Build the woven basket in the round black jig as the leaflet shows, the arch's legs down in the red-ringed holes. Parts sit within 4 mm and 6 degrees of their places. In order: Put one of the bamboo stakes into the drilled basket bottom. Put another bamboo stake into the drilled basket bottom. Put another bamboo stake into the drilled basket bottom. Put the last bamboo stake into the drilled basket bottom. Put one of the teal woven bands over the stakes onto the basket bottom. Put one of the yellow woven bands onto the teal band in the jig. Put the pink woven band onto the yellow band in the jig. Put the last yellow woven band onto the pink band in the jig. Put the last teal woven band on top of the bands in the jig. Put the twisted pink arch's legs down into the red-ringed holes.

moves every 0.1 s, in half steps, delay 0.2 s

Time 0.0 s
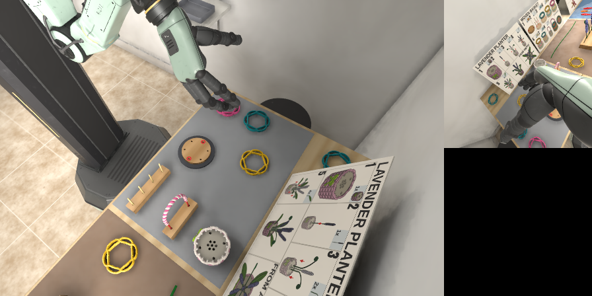C559 R509594356576561523492543410115t519487648i527625649m505626650r484626645e407605400

hold
Rm500498500
Ri497500500m500477498r500488501
Ri495500500m501448482r500451492
Ri493500499m502437455r502430465
Rm502455450r503442438
Rm502482466r503474446
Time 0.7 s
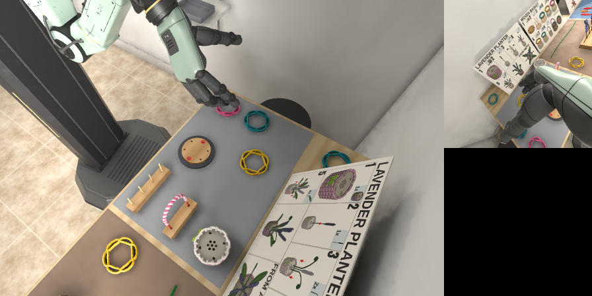C559 R509594356576561523492543410098t519487648i523624649m506583639r483590642e407605400

hold
Rm500499493
Ri500501500m500499494
R496502498498496502500t500503501i500497500
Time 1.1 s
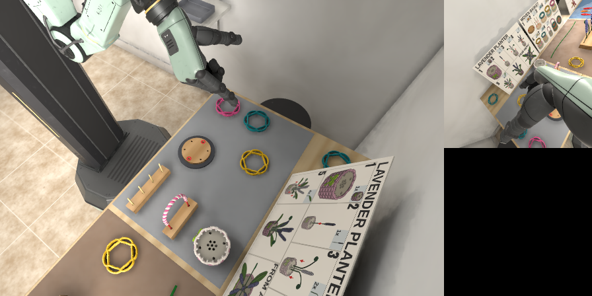C559 R509594356576561523492543410081t520487647i520621650m508553595r486548581e407605400

R492504494496488506500t500507501i500493500
R487506491493480512500t500510501i500491500
R483508487491474515500t500511500i500491500
R483510485489472515500t500510500i500490500
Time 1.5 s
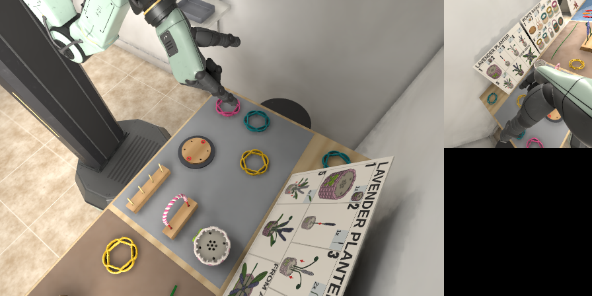C559 R507595355572564526496541409072t520492649i520615650m508552589r486548580e407605399

R483510487487472515500t500510500i500490498
R481510489487470517500t500510500i500490492
R481512487487470517500t500510495i501490486
R481514487485470515500t501511488i502491484
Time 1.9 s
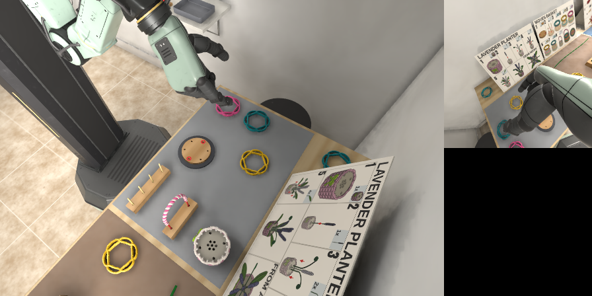C559 R503597352557575534512533406052t520506649i520601649m508552589r486548580e409604395

R481514487485470515500t501509484i502491489
R481514489485470515500t501507486i501491495
R483514489485472515500t501507491i501491499
R483516489485472513500t501509496i501490500
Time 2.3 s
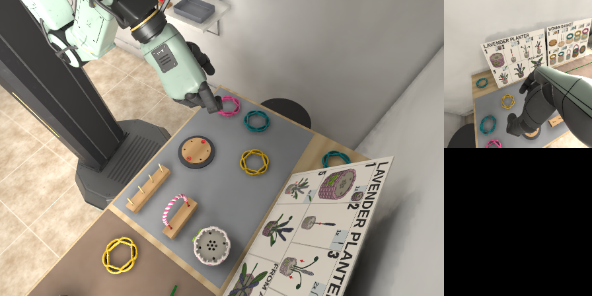C559 R497601350539585536530526408031t521520635i522588631m508552589r486548580e409603393

R483516489485470513500t501510499i501493500
R481518491483470513500i501495500
R481518491483470513500t500506500i500496500
R481520491483470513500t500507500i500497500
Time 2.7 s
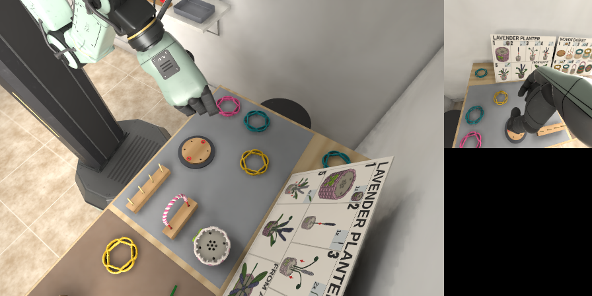C559 R493605347522592533548519415015t522530629i523577631m508552589r486548580e409603392

R481520491483472513500t500499499i500497499r500501499
R481520491483472511500t501506496i502490495m500500497r500501497
R481520491481470511500t500500499i500499500m500501500r501500500
R480520493481470511500t500502501r500500501
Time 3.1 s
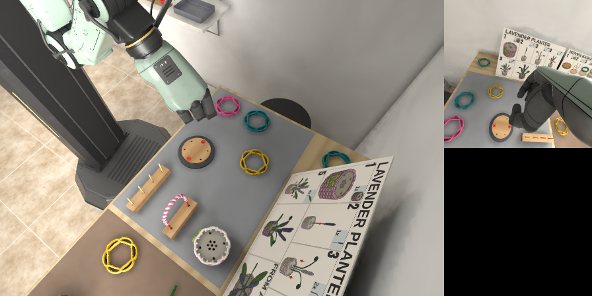C559 R488609345506597524565514425008t522535629i524573630m508552589r486548580e407604392

R480522493481470509500t500500501i500502501m500500502r500500501
R480524493481470509500t500508497i501492496m500500498r500500497
R478524493481472509500t500502500i500501500m500500501r500499500
R479524491481472509500i499504502m500500501r500500501
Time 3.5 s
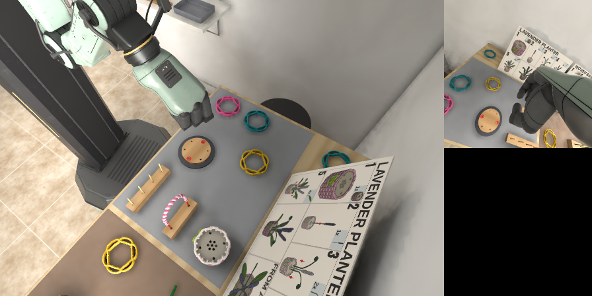C559 R483614342495599510580510441004t523538628i524571630m508552589r486549580e404605395

R476526493481470509500
R478526493482472507500
R480524495484474505500
R484520495486478505500
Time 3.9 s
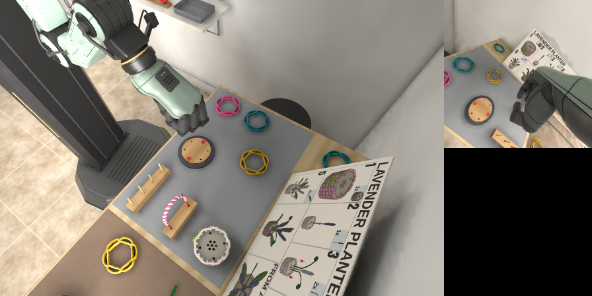C559 R478620340487599493591509459004t523540628i524573631m508552590r487548580e399607398

R488516497490484503500
R492508498494492502500
hold
hold
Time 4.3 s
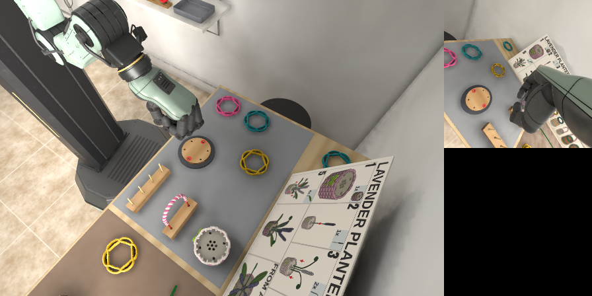C559 R474624338486597482596508472004t523540628i524573631m508552590r487549580e395608401

R500500500500500500500
hold
Re504506496
Re506512494
Re510518493
Re513522489
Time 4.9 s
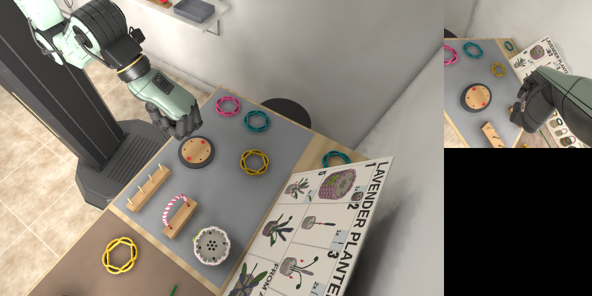C559 R474624338486597481596508472004t523540628i524573631m508552590r487549580e396609400

Re515526487
Re519528485
R500498500e521532483
Re523532481
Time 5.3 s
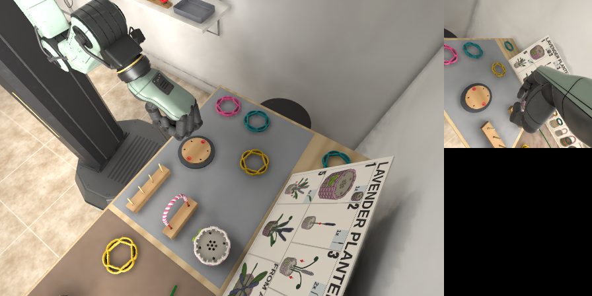C559 R474624338486597481596508472004t523540628i524573631m508552590r487549580e399615398

Re523532479
Re523532479
Re525532480
Re523528479
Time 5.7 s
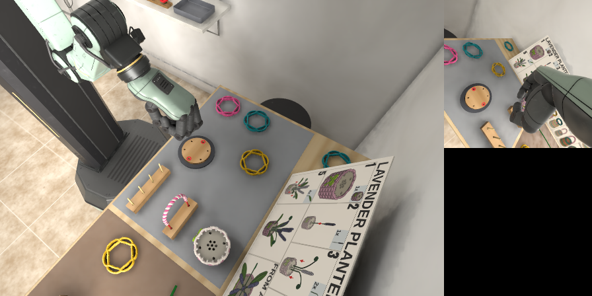C559 R474624338486597481596508472004t523540628i524573631m508552590r487549580e403622394

Re523526481
Re521522483
Re517518485
R500502500e513514489
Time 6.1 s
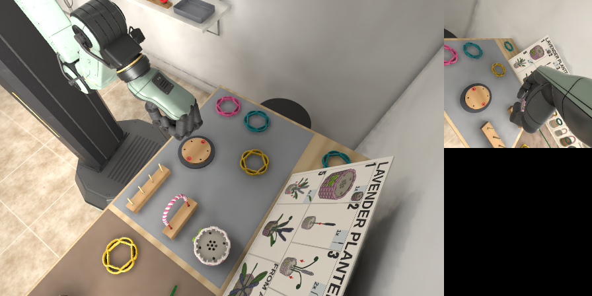C559 R474624338486597481596508472004t523540628i524573631m508552590r487549580e408628390

Re510510493
hold
hold
hold
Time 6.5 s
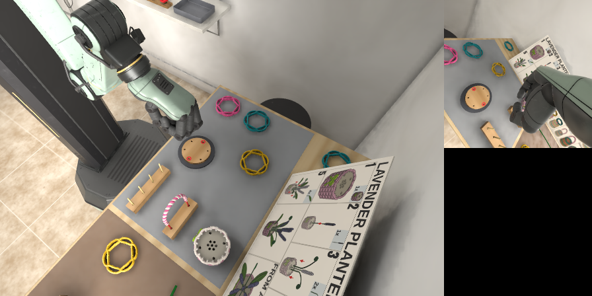C559 R474624338486597481596508472004t523540628i524573631m508552590r487549580e410630388

hold
R492510498496494500500
R484522495492488498500
R472532492488482497500
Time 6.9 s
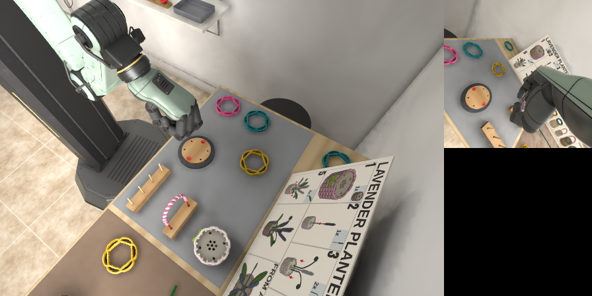C559 R474625338487597480596508474004t523540628i524573631m508552590r487549580e409631389

R465540490486476497500
R463544488484472495500
R461548488482472495500
R463552488482474495500
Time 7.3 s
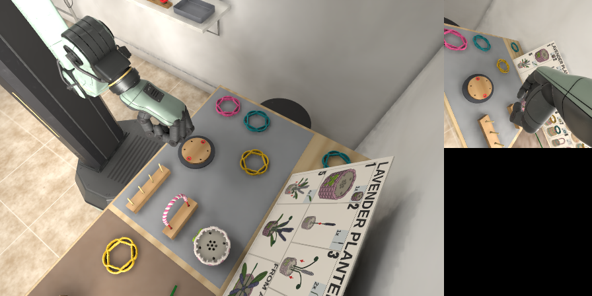C559 R467633335494595469599503490004t523540628i524573631m508552590r487549580e397635396

R465552490484476497500
R470550492488482497500
R478546493490486497500
R488540495494492500500
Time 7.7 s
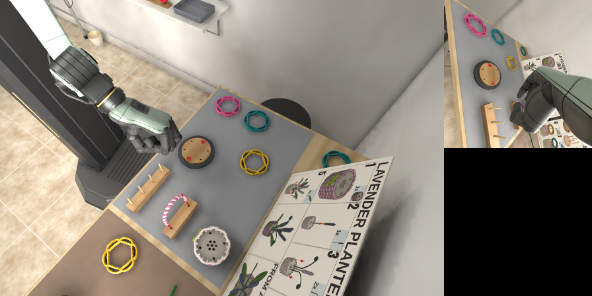C559 R460644332503591458600500508004t523540628i524573631m508552590r487549580e386637407

R496532498
R498518500
hold
hold
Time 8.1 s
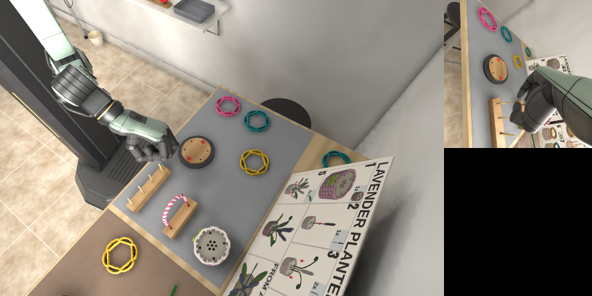C559 R458650331505589455599500511004t523540628i524573631m508552590r487549580e382638411

hold
R502514500500498500500
R502526498
R500526498
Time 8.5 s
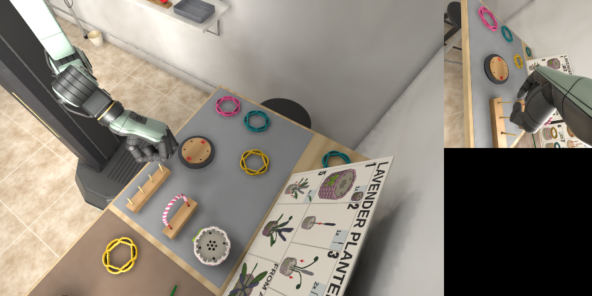C559 R458652332505589455599500512004t523540628i524573631m508552590r487549580e382638411

R500522500
R500514502
hold
hold
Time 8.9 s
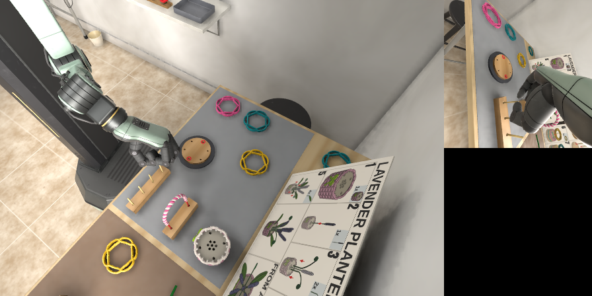C559 R458657331505589456599500512004t523540628i524573631m508552590r487549580e381638413

hold
Rt500504500i501496500
Rt500505500i501495500
Ri501495500
Rt499503500i500495500
Rt499503500i500495500
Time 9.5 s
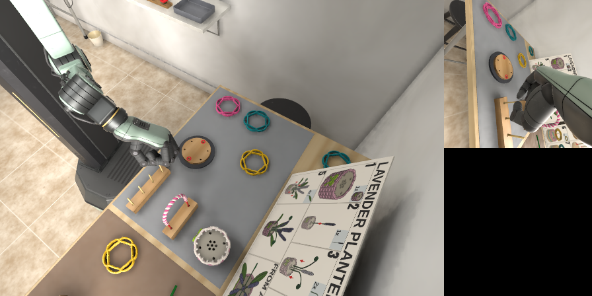C559 R458656331505589455599500512000t523544628i525569631m508552590r487549580e381638413

Rt500503500i500495500
Rt500504500
Rt500499500i500499499
Rt501501499i501497498m500500499r500500499
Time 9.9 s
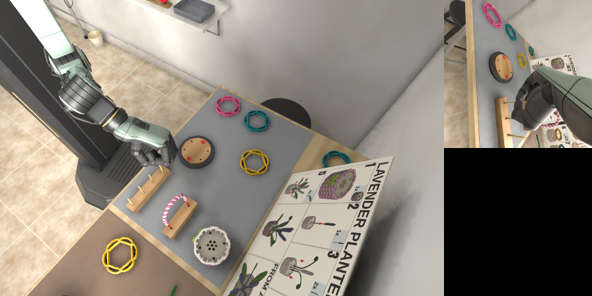C559 R458656331505589455599500512000t522547629i525564631m508552589r487549580e381638413

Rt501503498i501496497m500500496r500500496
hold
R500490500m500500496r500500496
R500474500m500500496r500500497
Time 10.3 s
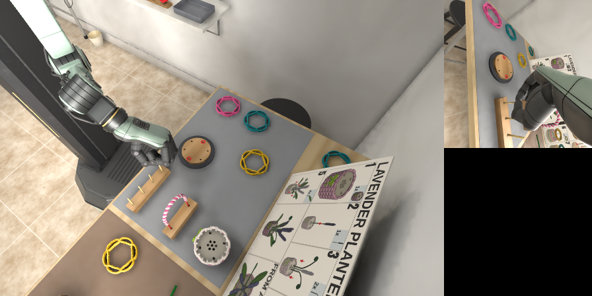C559 R458656331505589455599500512000t522546629i525564631m508552587r487549577e381638413

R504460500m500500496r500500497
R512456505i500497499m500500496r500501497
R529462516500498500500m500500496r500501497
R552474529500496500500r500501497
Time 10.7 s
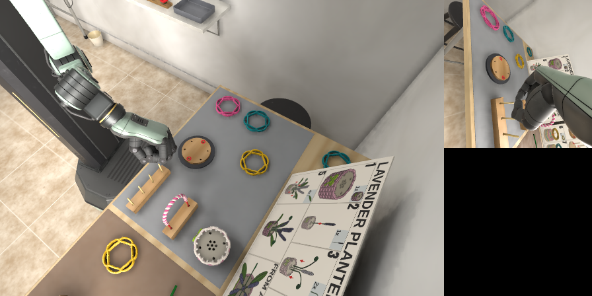C559 R459650332505589455599500512000t522547628i525563630m508553582r487549573e383638410

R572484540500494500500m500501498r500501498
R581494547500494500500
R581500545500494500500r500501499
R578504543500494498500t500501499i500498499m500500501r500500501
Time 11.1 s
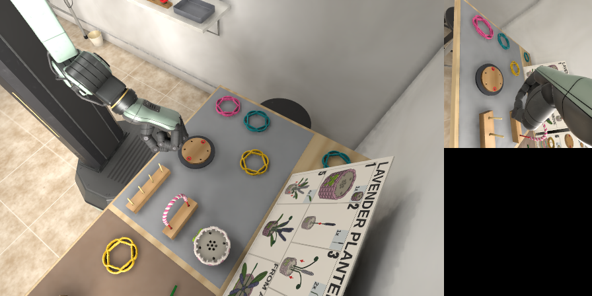C559 R471645339506589455599501515000t522547628i525562630m508553578r486550570e388637406

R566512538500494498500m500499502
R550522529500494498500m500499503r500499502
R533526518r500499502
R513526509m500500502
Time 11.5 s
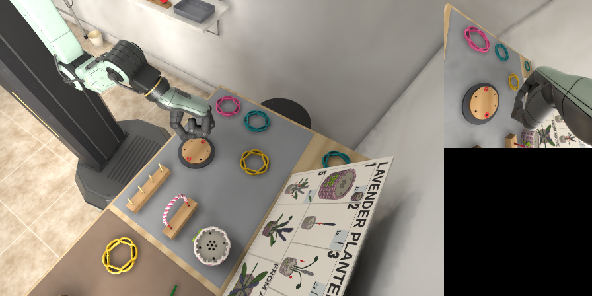C559 R487647348508589455598501519000t522547628i525562630m508553579r486550571e393637405

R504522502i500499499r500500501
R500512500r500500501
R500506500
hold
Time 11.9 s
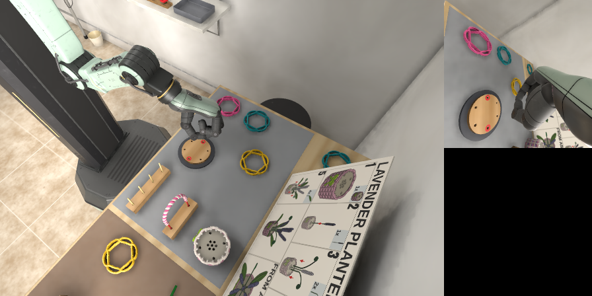C559 R491652349509589456598500520000t522547628i525562630m508552582r487550572e392637406

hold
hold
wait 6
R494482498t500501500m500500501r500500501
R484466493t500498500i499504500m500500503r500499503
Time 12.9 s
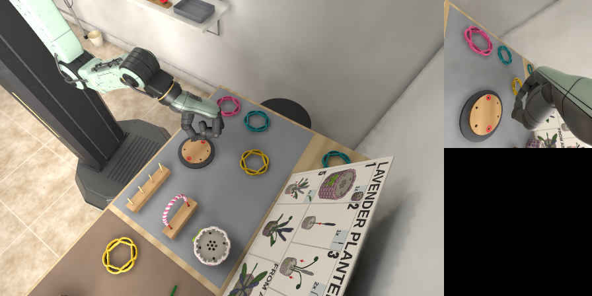C559 R491652349509589456598500520000t522547628i525563630m508553582r487550573e392637406

R463464480500502500500t500494500i499509500r500499506
R442470466500504500500t500493500i499510500m500500503
R428482458502506500500t500495501m500500503
R421494455502508502500r500500501
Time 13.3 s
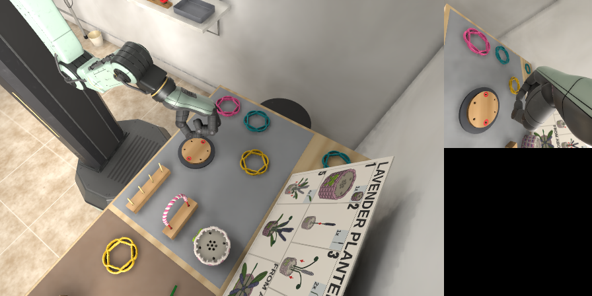C559 R485646346509589455598499519000t522543628i524569630m508552585r487548578e391637406

R419502455500508502500m500500503r500500501
R422506457498506502500
R436514464500506502500m500500502
R452522471
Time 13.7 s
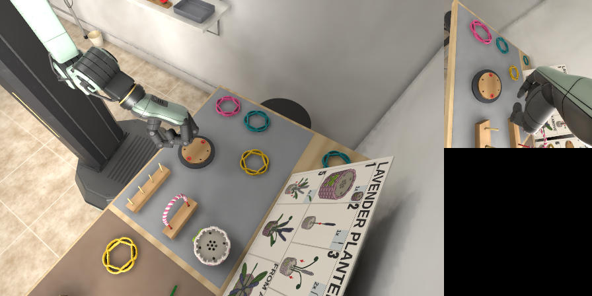C559 R467645337507589456599499515004t522540629i524574630m508552588r487548580e385637408

R473528482
R488526493498502502500
R496516500
hold
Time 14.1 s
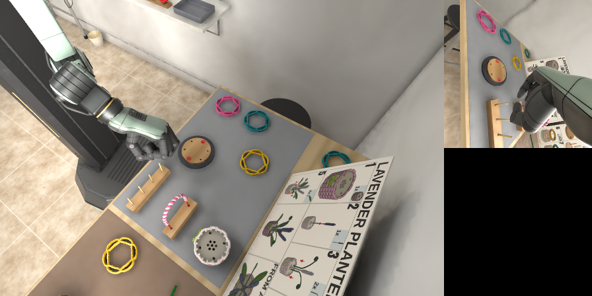C559 R459649331506589456599500513004t522540629i524574630m508552589r487548580e383638411

hold
hold
R502512500
R502524500
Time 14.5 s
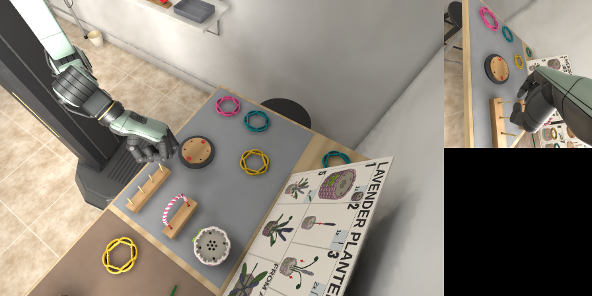C559 R458651332505589455599500512004t522540629i524574630m508552589r487548580e382638411

R500526502
R500522500
R500514500
hold
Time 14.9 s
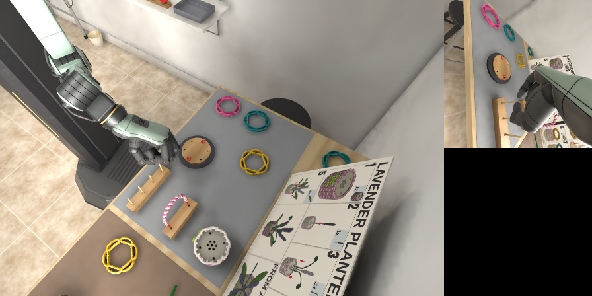C559 R458655332505589455599500512004t522540629i524574630m508552589r487548580e381638413

hold
hold
Rt500504500i500497501
Rt500505500i500496501
Ri500495500
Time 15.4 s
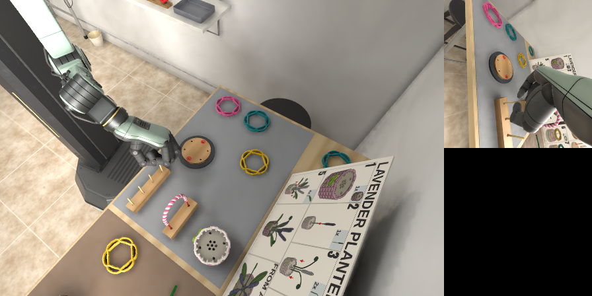C559 R458656332505589455599500512003t522540629i524573631m508552589r487548580e381638414

Rt500504500i501494500
Ri501494500
Rt500504500i501495500
Rt500504500
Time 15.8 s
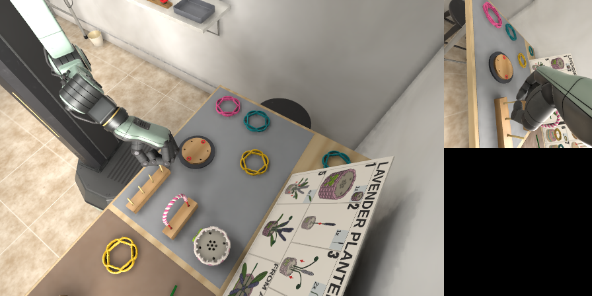C559 R458656332505589455599500512000t522546629i525566631m508552589r487548580e381638414

Rt500500499i500498499
Rt501502498i501496498m500500498r500500498
Rt501503497i501495497m500499496r500500496
hold
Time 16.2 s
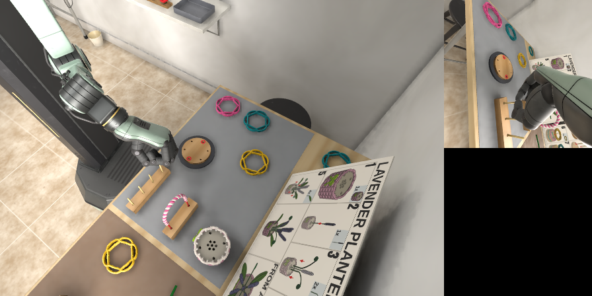C559 R458656332505589455599500512000t522546629i525564631m508552589r487548579e381638414

Rm500500496r500500496
Rm500500496r500500497
R500490500m500500496r500500497
R500474500m500500496r500501497
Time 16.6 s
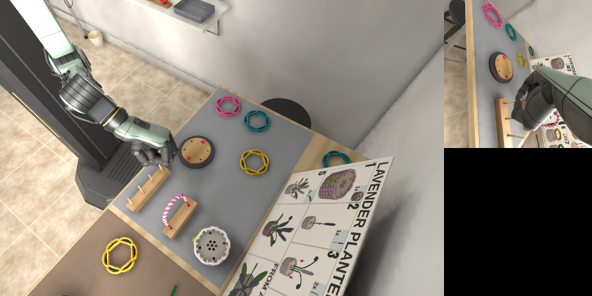C559 R458656332505589455599500512000t522546629i525564631m508552583r487549574e381638414

R504460502
R512456507m500501498r500501497
R529460516502498500500
R552474529502496500500m500501498r500501498
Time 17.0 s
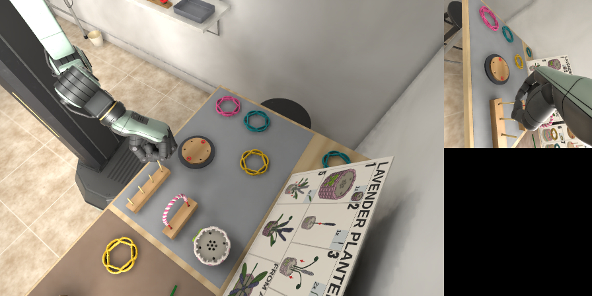C559 R460649332505589455599500512000t522546629i525564631m508552579r487550571e383638411

R572484540500494500500
R581494547500494500500
R581500547500494500500
R577506545500492498500
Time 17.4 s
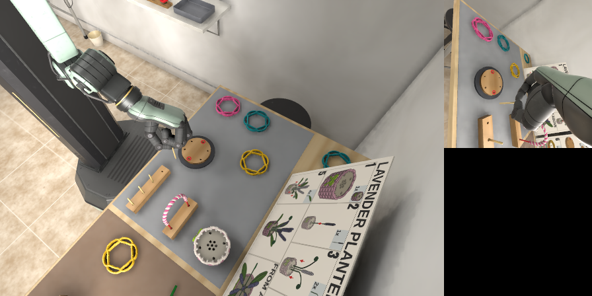C559 R474645340506589455599501516000t522546629i525564631m508553578r486551569e388637406

R566512538
R548522529500496498500
R531526518500496498500
R515526509
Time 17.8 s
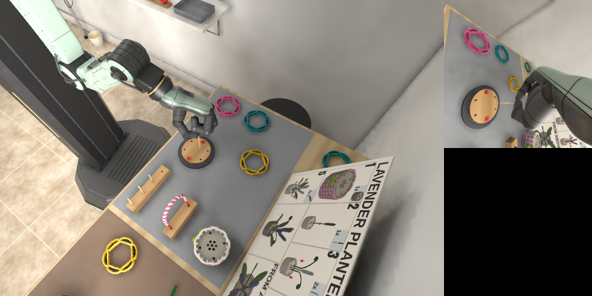C559 R489648349508589455598501519000t522546629i525564631m508553578r486551569e393637405

R506522502
R502512500
hold
R498502500
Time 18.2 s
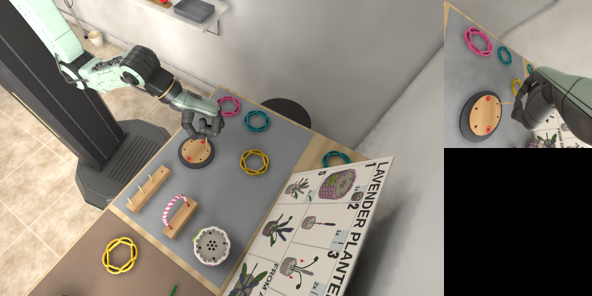C559 R491652350509589456598500520000t522546629i525564631m508553578r486551569e392637406

hold
R500500500
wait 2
R502504498
R504506496502500500500
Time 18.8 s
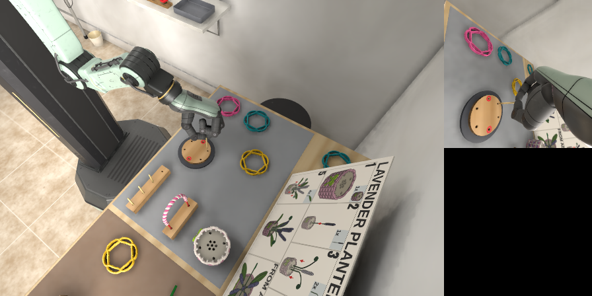C559 R491652350509589456598500520000t522546629i525564631m508553578r486551569e392637406

hold
R502504498
R500506500
R500508500
